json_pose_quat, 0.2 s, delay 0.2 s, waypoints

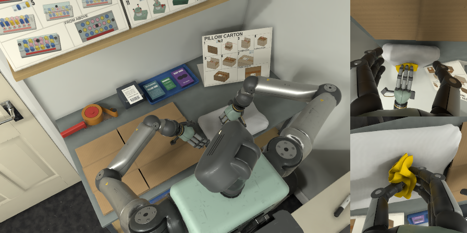R 426 -343 78, 11 12 -99, 6 99 13, 11, tips 0 -12 143, 23 8 145, 0 16 147, -23 10 145. L 441 -175 88, -6 -71 -71, 100 -8 0, 110, tips 0 65 145, 23 -63 147, 0 -63 147, -23 -63 147. Camera -99 259 1258, 49 -27 -83, -48 -88 1
{"right": {"position": [0.426, -0.343, 0.078], "rotation": [0.051, 0.034, 0.996, 0.062], "gripper": 0.011, "thumb": [0.000, -0.012, 0.143], "index": [0.023, 0.008, 0.145], "middle": [0.000, 0.016, 0.147], "ring": [-0.023, 0.010, 0.145]}, "left": {"position": [0.441, -0.175, 0.088], "rotation": [0.259, 0.678, 0.627, -0.283], "gripper": 0.110, "thumb": [0.000, 0.065, 0.145], "index": [0.023, -0.063, 0.147], "middle": [0.000, -0.063, 0.147], "ring": [-0.023, -0.063, 0.147]}}

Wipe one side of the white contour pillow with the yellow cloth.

{"right": {"position": [0.425, -0.343, 0.069], "rotation": [0.053, 0.034, 0.996, 0.061], "gripper": 0.000, "thumb": [0.000, 0.007, 0.133], "index": [0.023, 0.001, 0.141], "middle": [0.000, 0.003, 0.142], "ring": [-0.023, 0.001, 0.141]}, "left": {"position": [0.440, -0.175, 0.088], "rotation": [0.258, 0.678, 0.627, -0.284]}}
